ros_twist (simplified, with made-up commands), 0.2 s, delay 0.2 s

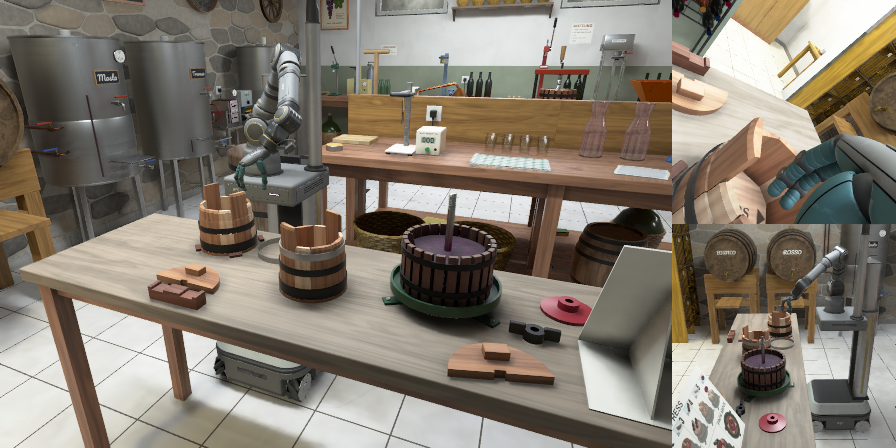R 393 172 175, 4 -6 -100, 69 -72 7, 44, tips 12 3 105, 20 59 106, 5 59 105. Base. Camera 1387 861 514, -86 -37 -36, -39 92 0

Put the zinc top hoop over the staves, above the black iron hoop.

twist: {linear: {x: -0.016, y: 0.182, z: -0.124}, angular: {x: 0.18, y: 0.16, z: 0.25}}
gripper: {position: 0.031}
thumb: {thumb_x: 0.001, thumb_y: 0.024, thumb_z: 0.003}
index: {index_x: 0.000, index_y: 0.000, index_z: 0.000}
middle: {middle_x: 0.000, middle_y: 0.000, middle_z: 0.000}
cmd_vel: {linear: {x: 0.000, y: 0.000}, angular: {z: 0.00}}
